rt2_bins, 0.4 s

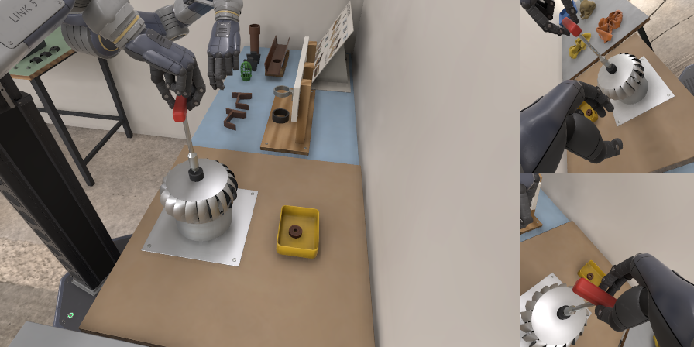R 397 120 359, 2 -2 -100, 85 52 1, 16, tips 15 29 124, 24 61 125, 6 61 125, -10 43 56, -22 41 51. L 334 346 288, 0 0 -100, -34 94 0, 42, tips 15 -19 124, 24 -75 125, 6 -75 125, -10 -40 66, -21 -39 60. Base. Camera 768 -279 665, -33 65 -69, 89 45 0

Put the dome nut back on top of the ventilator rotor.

0 128 128 125 128 128 128 251 128 128 128 128 128 128 128 128 128 128 128 128 128 128 128 128 128 128 128 128 128 144 128 128 128 128 128 128 128 128 128 128 128 128 128 128 128 128 128 128
